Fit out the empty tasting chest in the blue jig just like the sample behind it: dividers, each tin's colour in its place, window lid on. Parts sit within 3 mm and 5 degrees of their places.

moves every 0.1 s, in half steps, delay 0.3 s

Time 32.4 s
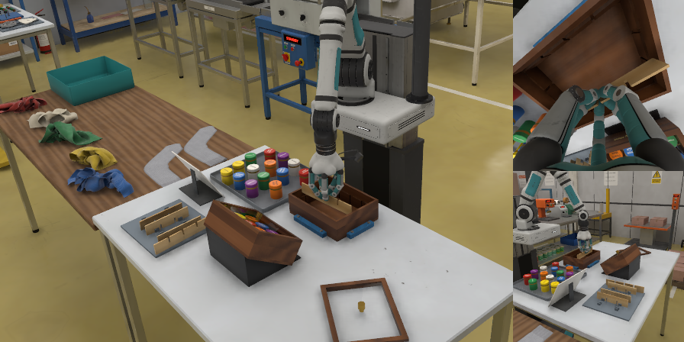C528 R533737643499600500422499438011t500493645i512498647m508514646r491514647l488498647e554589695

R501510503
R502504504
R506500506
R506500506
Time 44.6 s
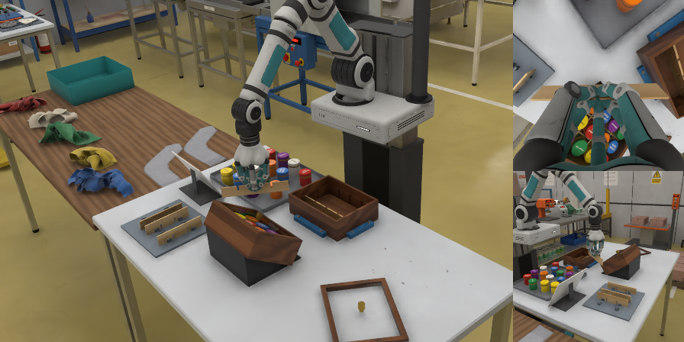C528 R481725645499600500553500415005t500486646i511494646m505507647r495508647l492498648e534593698

R606506509498538499500
R606508509500536500500
R604508507501532498500
R603508509499530497500
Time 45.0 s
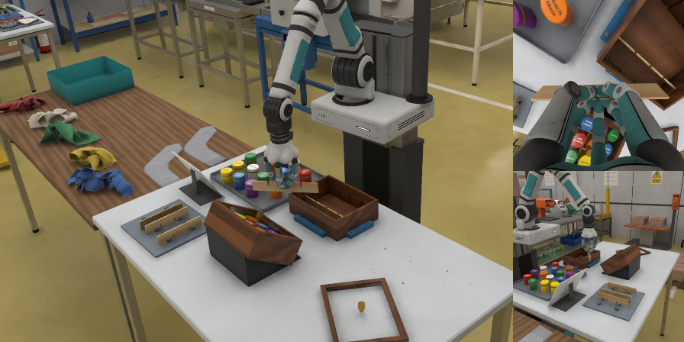C528 R503726646500600500527500404005t500486646i511494646m505507647r495508647l492498648e545588701

R596510509499526497500
R586510510498522499500
R564506508498516499500
R543504506501510498500
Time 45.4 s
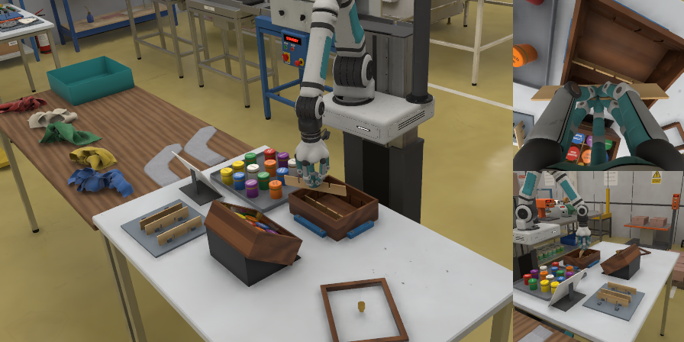C528 R526728648500600500502500400005t500486646i511494646m505507647r495508647l492498648e554585704

R521502504
hold
R499498502498500499500
hold
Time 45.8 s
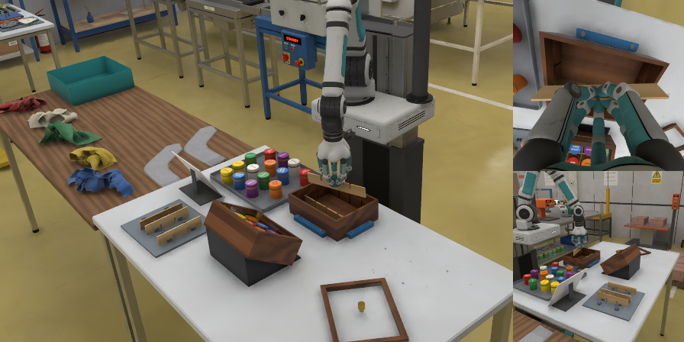C528 R541730649500600501489500401005t500486646i511494646m505507647r495508647l492498648e559584705

hold
hold
Rt499512493i486512490
hold
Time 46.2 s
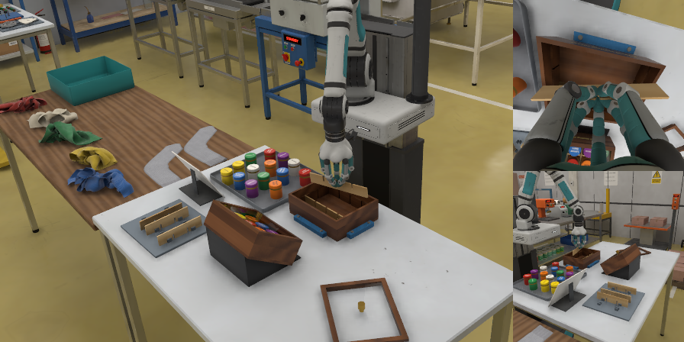C528 R542730649500600500489500401005t500486646i511494646m505507647r495508647l492498648e559584705

hold
R499500502
hold
R499498502
hold
R501502503497502505500i487512490m487482485
R502512504489506514500
R504518505488506516500t499511494i487512491m488483486
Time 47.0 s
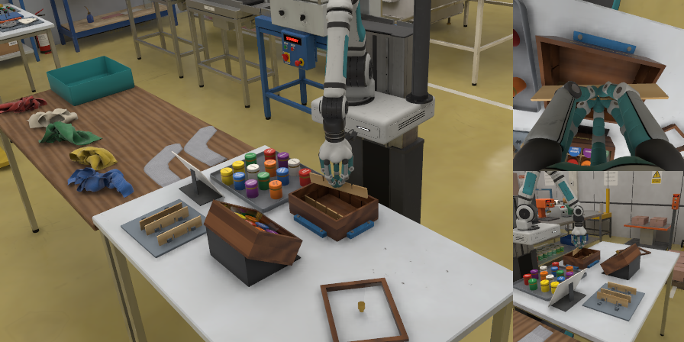C528 R542730649500600500489500401006t500487646i511494646m505507647r495508647l492498648e559584705

R504520505
R501518503499506502500
R499516502500518500500
R499512502498526499500
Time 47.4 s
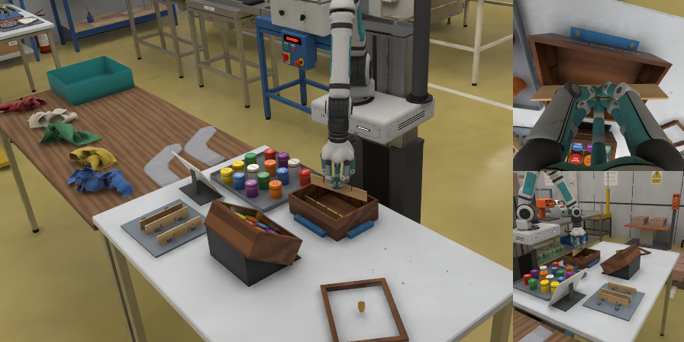C528 R542733649493600495486494401006t500487646i512495646m505507647r495508648l492498648e560584705

R496510502497528498500
R496510502497522498500
R496512502
R496512502498502499500
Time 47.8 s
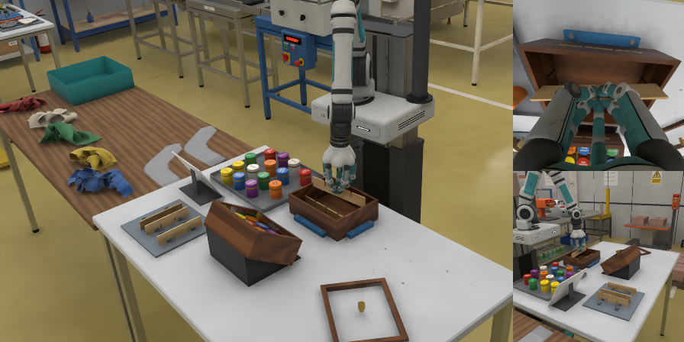C528 R542736649491600495475493403006t500487646i512495646m505507648r495508648l492498648e560585701

R499510502
R502508504
R504504505
R503500507
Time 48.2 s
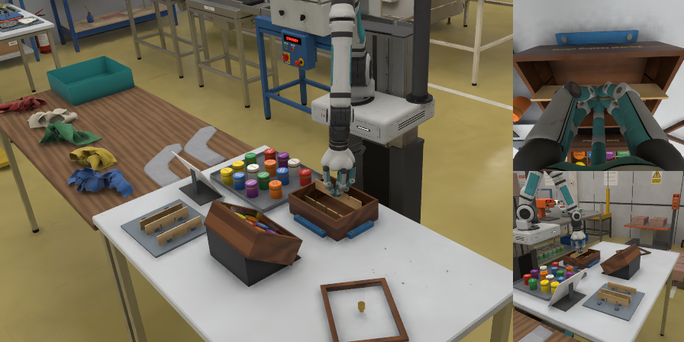C528 R541739649492600494466492407006t500487646i512495646m505507648r495508648l492498648e558586698

R504500505
R505500503
R503502502503500502500
R500502500
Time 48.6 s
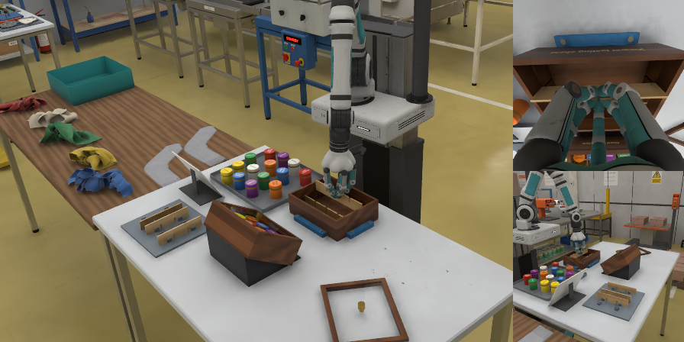C528 R542741650492600494465492407006t500487646i512495646m505507648r495508648l492498648e558587697

R496502500t499511494i487513490l521505485
R494500498
R494500498
R496500500
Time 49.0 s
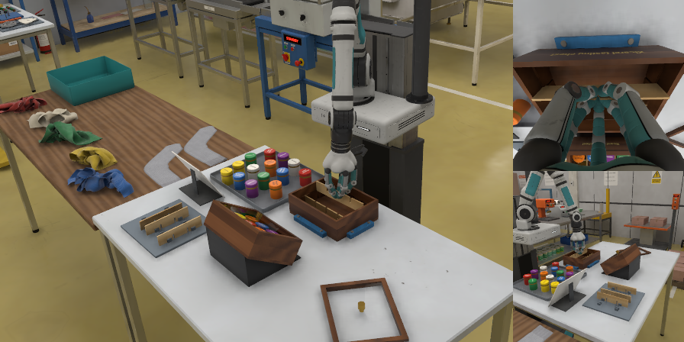C528 R542741650491600495466493406006t500487646i512494646m505507648r495508648l492498648e558587696

R497500501
R499500502
R502500504
R504500505
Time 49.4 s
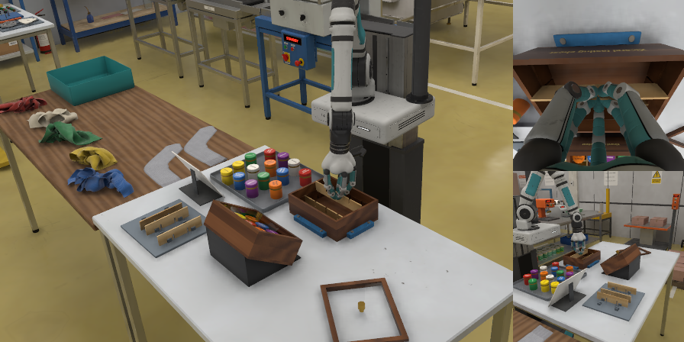C528 R541741649491600496466493406006t500487646i512495646m505508648r495508648l492498648e558588695

R504500505
Rt499510494i488513491m488482486
R499498502
R497498501
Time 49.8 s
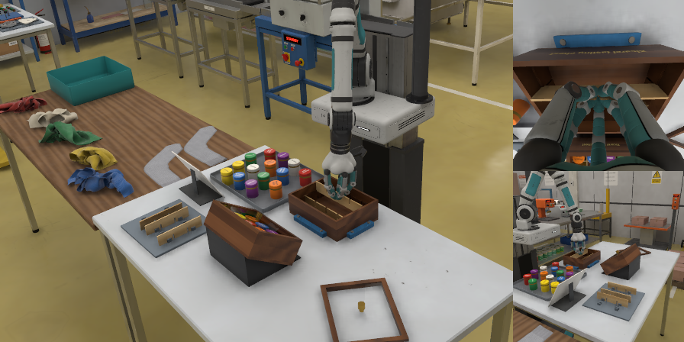C528 R542742649491600496466493406006t500487646i512495646m505508648r495508648l492498648e558588695

hold
hold
hold
R499506502
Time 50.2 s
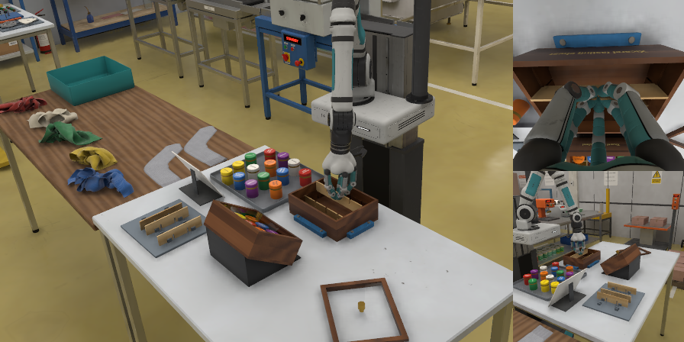C528 R542742649491600495466493406006t500487646i512495646m505508648r495508648l492498648e558588695

R499516502498500499500
R499522502t499510495i489514491m487481485l522504485
R501522503
R499520502
R499516502t499507496i490507494m491486490r509486490l517503489
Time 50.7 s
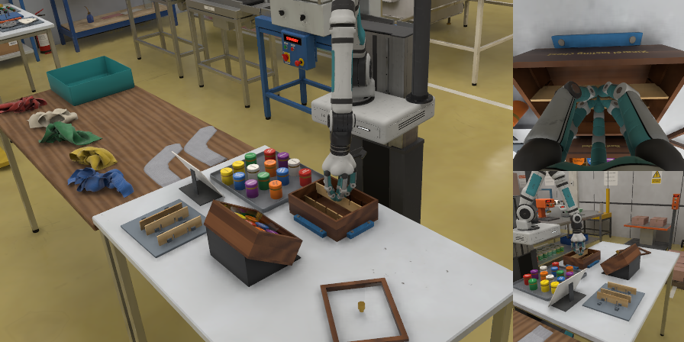C528 R542744649492600495466492406006t500487646i512495646m505508648r495508648l492498648e557589693

R499508502t500502499i497504498m497495497r503495497l506501497
Rt500499500i501500500m500501500r500501500l499500500
hold
Rt500500499m500500499r500500499l500500499
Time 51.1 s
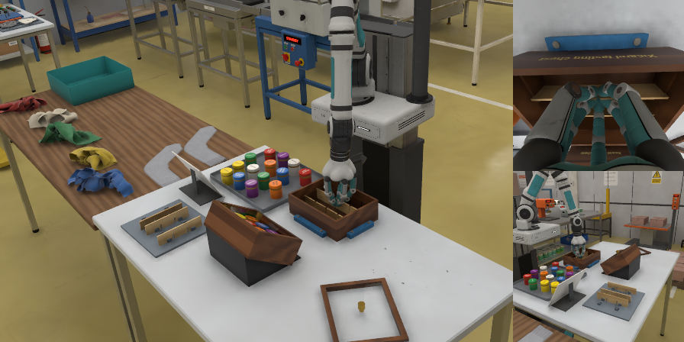C528 R542748649492600495466493406006t500487646i512495646m505508648r495508648l492498648e556591689

Rt500500499i501501499m500500499l500500499
Rt500498499i503500499m501501499r499501499l498499499
Rt500493500i508500500m504505499r496505499l494497499
Rt500490500i510499500m506507499r495506499l491496499
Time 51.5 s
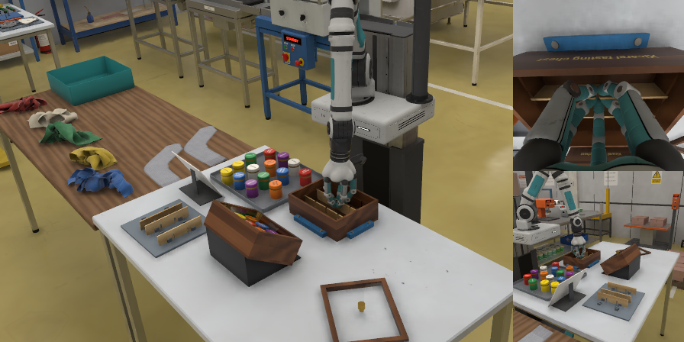C528 R541749649492600495466492406011t500484646i513493646m507510648r493511648l489498648e556591688

Rt500493500l492496499
Rt500498501i502500501m503504500
Rt500502501i498501501
Rt500504501
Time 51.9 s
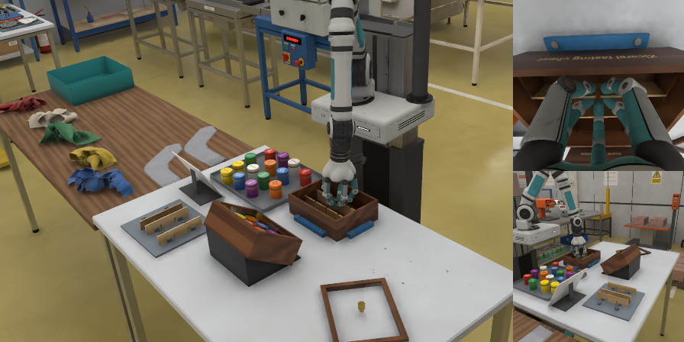C528 R541749649492600495466492406024t500476646i521493646m510514647r490515647l483495647e556591688

Rt500503500
hold
hold
R501480503
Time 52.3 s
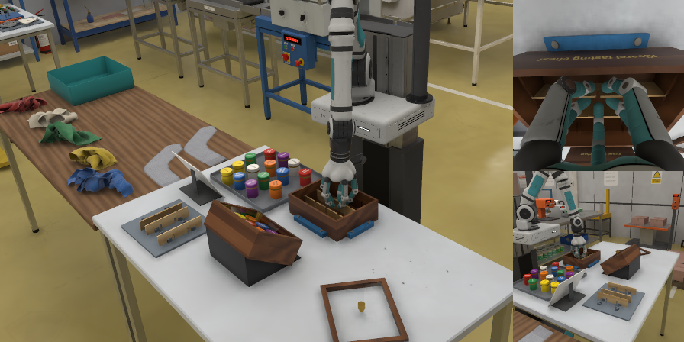C528 R541749649492600495466492406027t500478647i521493647m512517647r488517647l480493646e556591688

R499460502
R489440502
R472432503500504500500
R440448502501508498500
R412474501499514497500
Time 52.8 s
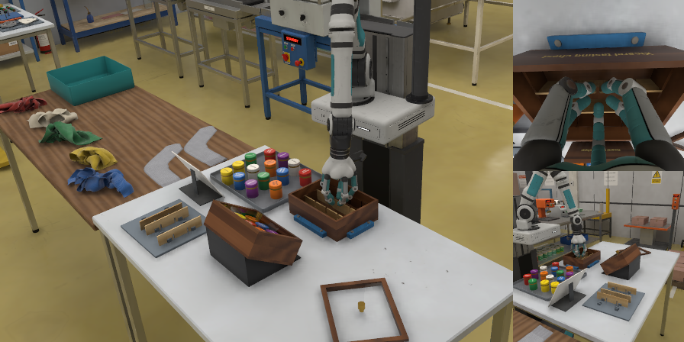C528 R541745649492600495466492406026t500479647i520493647m512517647r488517647l480493646e557589692

R396492502499516497500
R394498506501518498500
R394500506501520498500
R394500506500522500500
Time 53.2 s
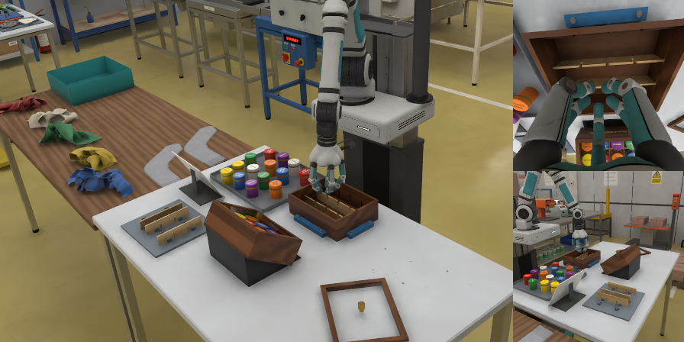C528 R530734649493600495460492409026t500479647i520493647m512517647r488517647l480493646e555585702

R396498507500522500500
R395498504501522498500
R395498501501524498500
R397500498498524499500
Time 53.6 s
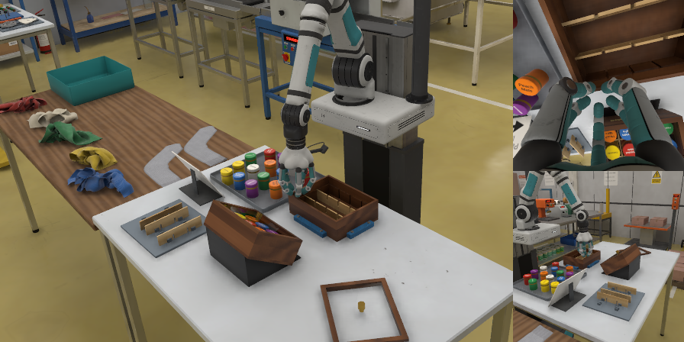C528 R507734650494600496447494415026t500479647i520493647m512517647r488517647l480493646e545588700

R397498494498524499500
R397498491501524498500
R397498486501524498500
R398500482501524498500
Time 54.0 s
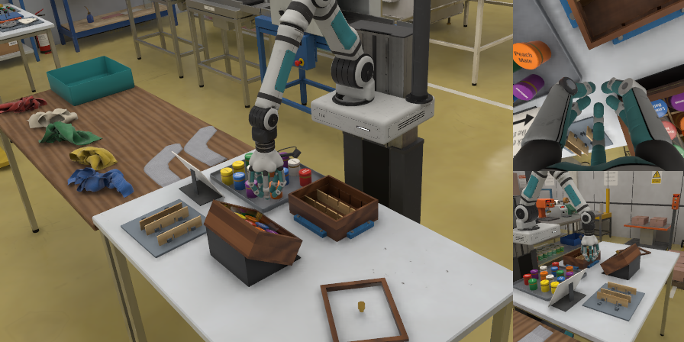C528 R485734649496600497433495426026t500479647i520493647m512517647r488517647l480493646e534593697

R400498479501524498500
R401498477500522500500
R400498474500522500500
R401498472500522500500
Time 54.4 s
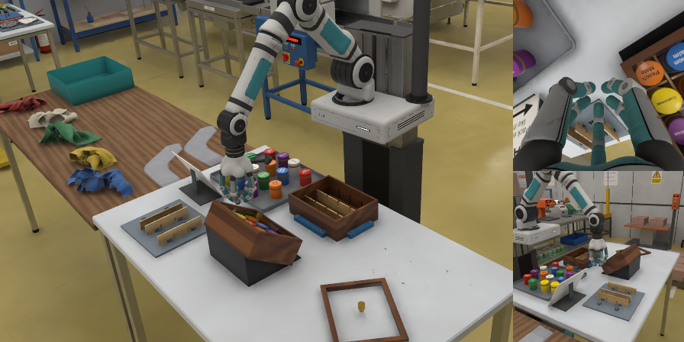C528 R462734646498600498421497439026t500479647i520493647m512517647r488517647l480493646e522602694

R401502472500520500500
R403506474500518500500
R413518480500516500500
R424528485500512500500
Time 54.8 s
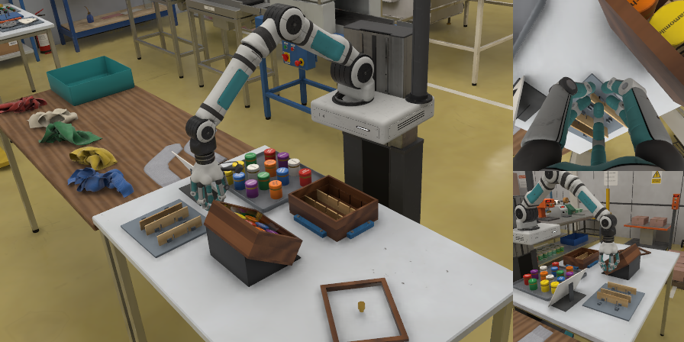C528 R441734640499600499412499453026t500479647i520493647m512517647r488517647l480493646e510614689

R447528490500508500500
R468522494499506502500
R484512499
hold
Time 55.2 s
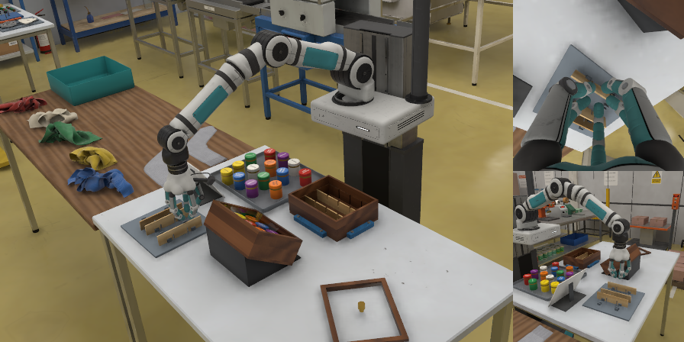C528 R422738635501600500407501464026t500479647i520493647m512517647r488517647l480493646e499633686

hold
hold
hold
R501514503
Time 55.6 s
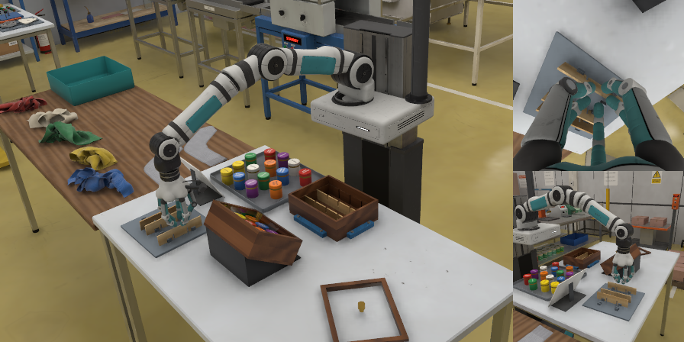C528 R417742634500600500406500466026t500479647i520493647m512517647r488517647l480493646e496640685

R501530503
R501534503
R501526503
R501514503
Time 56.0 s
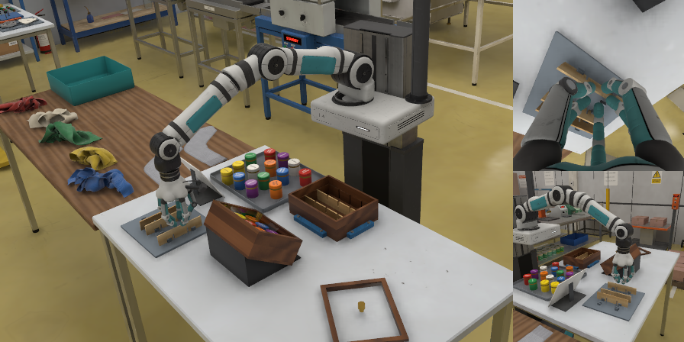C528 R417743634500600500406500466026t500479647i520493647m512517647r488517647l480493646e496640685

hold
hold
Rt500502500i498501500m499498500r501498500l501500500
Rt500505500i495502500m497495500r503495500l504501500
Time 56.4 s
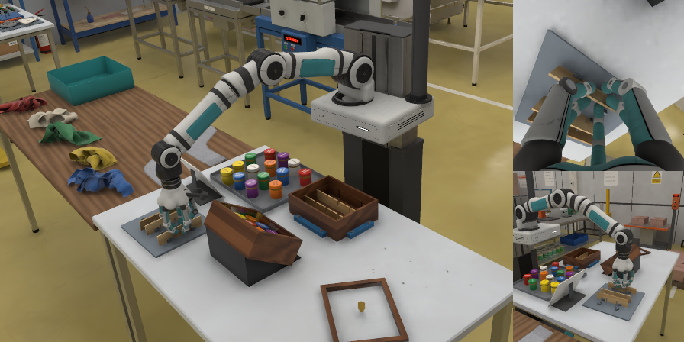C528 R417749634500600500406500466026t500479647i520493647m512517647r488517647l480493646e495644684

Rt500505500
Rt500505500i495502500m496495499r504495499l504502500
Rt500505500i495502500m496495499r504495499l505502500
Rt500505500i495502500m496495500r501499499
Rt500506500i494502500l505501500
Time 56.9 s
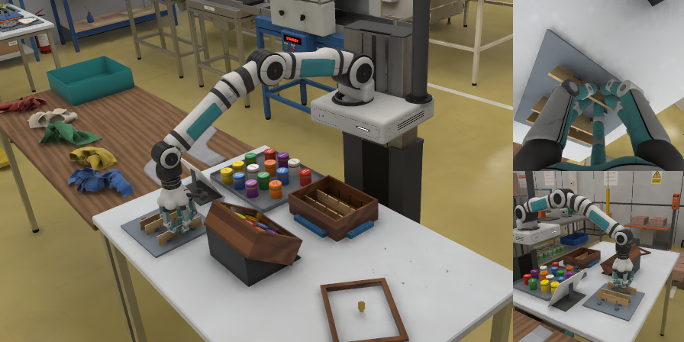C528 R417749634500600500406500466019t500483647i517495647m510514647r490514647l482494647e495644684

Rt500506499i494502499m496495499l500500499
Rt500507499i493502500m495493501
Rt500508499i492502501m494493501
Rt500506496i491503495m494492494r505494496l510502496
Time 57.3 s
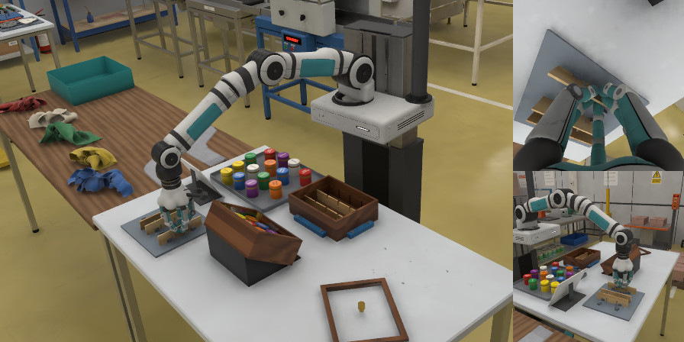C528 R417749634500600500406500466012t500487648i512496648m508510648r490513647l485496648e495644684

Rt500510493i484505488m491487487r510488492l516504492
R502496504t500514489i479506482m488482481r513484488l521506488
R501480503t500514491i480506484m488483484
R502460501t500513492i481506486m489484486
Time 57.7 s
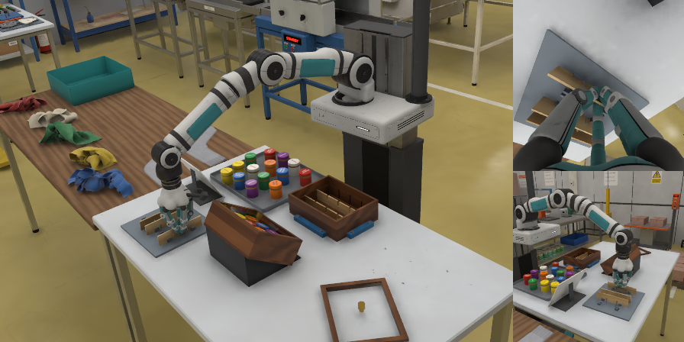C528 R417749634500600500406500466008t500491649i510497651m505508651r489513647l484496647e495644684

R503436502
R513420506
R539424513500498500500
R570440524
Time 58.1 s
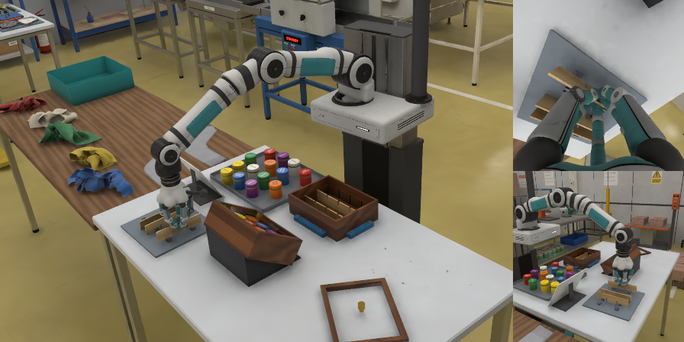C528 R417745634500600500406500466005t500492646i509498647m505508647r491510646l487498646e496642685

R591466532501496498500
R599486538501494498500
R603498540501494498500
R601500539500494500500
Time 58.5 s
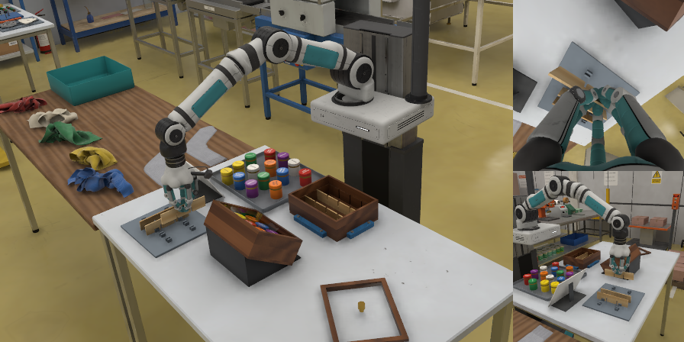C528 R425731636500600500406500465005t500492646i509498647m505508647r491510646l487498646e503625688

R601500539500494500500
R603498535501494498500
R604498534501494498500
R605500529501494498500
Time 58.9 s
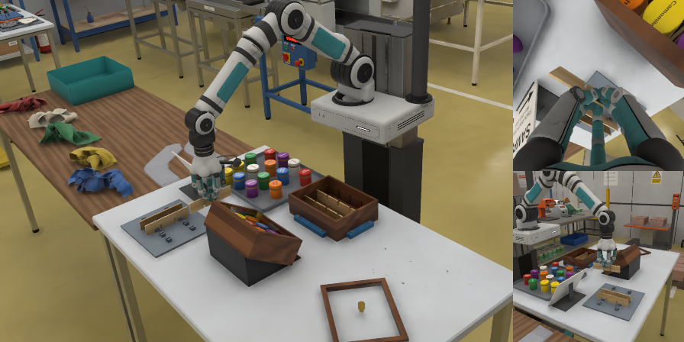C528 R446729644499600500408499461005t500492646i509498647m505508647r491510646l487498646e515608693

R605500525499494497500
R606500520499494497500
R607500514501494498500
R608500510501494498500
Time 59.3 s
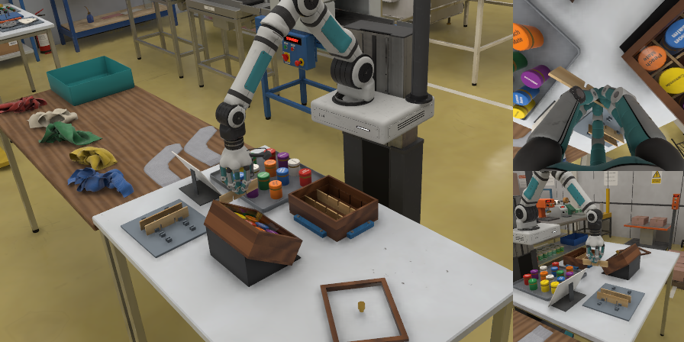C528 R468729651499600500410499457005t500492646i509498647m505508647r491510646l487498646e527597698

R607500507500494500500
R608500505500494500500
R608498505499494497500
R605498503499496497500
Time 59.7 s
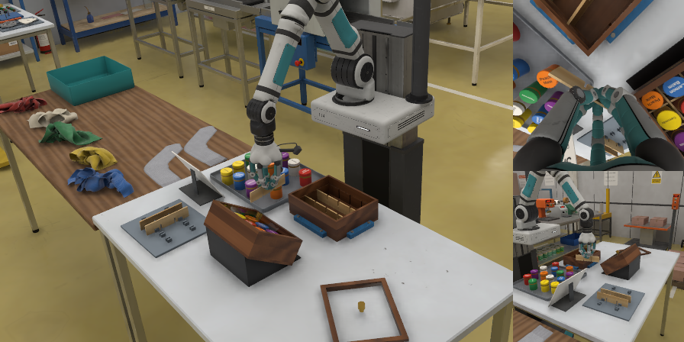C528 R491730654500600500412500453005t500492646i509498647m505508647r491510646l487498646e538590701

R599500504499496497500
R589500505
R567500507
R543498506500498500500
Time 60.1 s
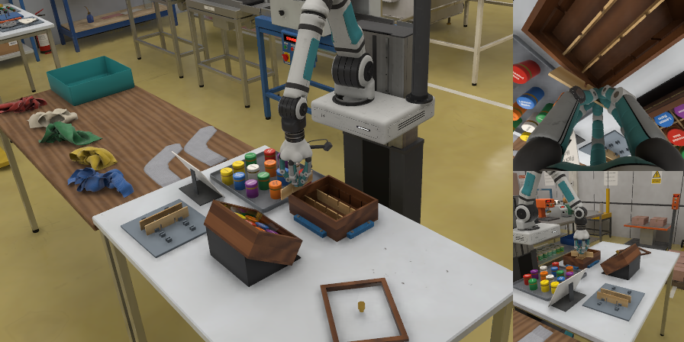C528 R515730655500600500414500449005t500492646i509498647m505508647r491510646l487498646e549586705

R521498504
hold
R499500502499500497500
hold
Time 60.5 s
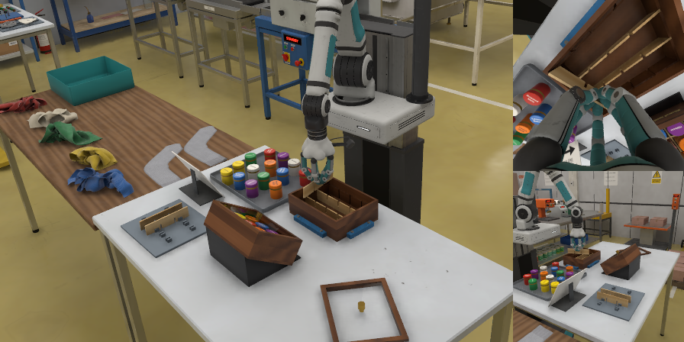C528 R530730656500600501415500448005t500492646i509498647m505508647r491510646l487498646e556584707

hold
R499506502500500496500
R497514501501500491500
R496520502
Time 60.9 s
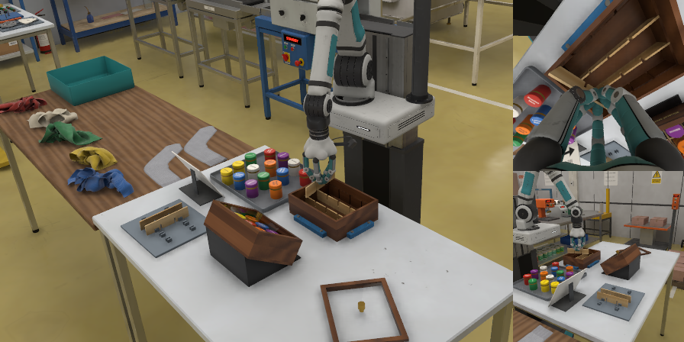C528 R530730656500600500415501448005t500492646i509498647m505508647r491510646l487498646e556584707

R498522503501502498500
R501518503500514500500
R499514502500526500500
R499510502501532498500
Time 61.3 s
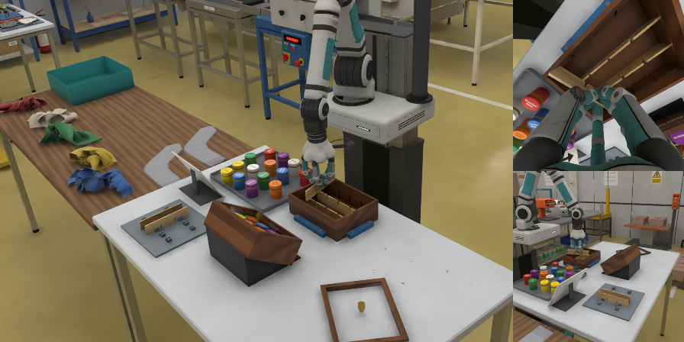C528 R530733656504600501415504448005t500492646i509498647m505508647r491510646l487498646e553585704

R498510499501530498500
R501512498501520498500
R501514498502508497500
R500512500
